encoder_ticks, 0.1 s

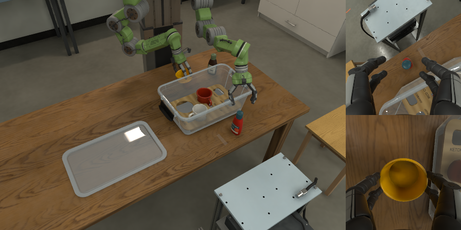R joints -50 -54 68 108 50 -133 86, 265 22 842, 17 22 -96, 95 21 21, 94, tips 19 -56 147, 18 54 147, -18 53 147, -18 -54 147. L joints -5 36 57 22 34 -110 106, 742 151 986, 41 -1 -91, -37 -92 -16, 77, tips 18 47 146, 18 -46 147, -18 -46 147, -18 46 147. Torso joints 624. Base. Camera 1581 -501 1939, -65 22 -72, 33 94 0
1482,1428,2819,3277,2613,532,3025,94,19,-56,147,18,54,147,-18,53,147,-18,-54,147,1995,2462,2691,2301,2437,791,3257,77,18,47,146,18,-46,147,-18,-46,147,-18,46,147,624,0,0,2048

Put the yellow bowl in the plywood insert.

1497,1408,2726,3431,2516,670,2979,79,18,-44,147,18,36,148,-18,37,147,-18,-36,147,1993,2396,2741,2329,2408,837,3397,78,18,47,146,18,-47,147,-18,-47,147,-18,47,147,624,0,0,2048
